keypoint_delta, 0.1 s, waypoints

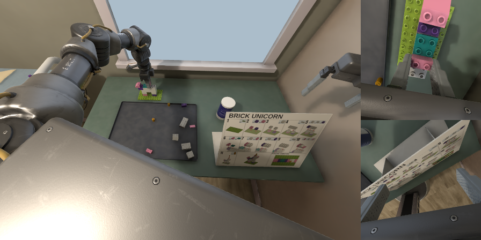R 456 309 274, 0 100 0, 92 0 -39, 110. L -199 595 635, 0 100 0, 5 0 100, 30. Head 23 58. Camera 696, 0 85 52, 100 0 0

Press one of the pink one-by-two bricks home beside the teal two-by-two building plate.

R500500500 L500501501500501513500500483 E496500
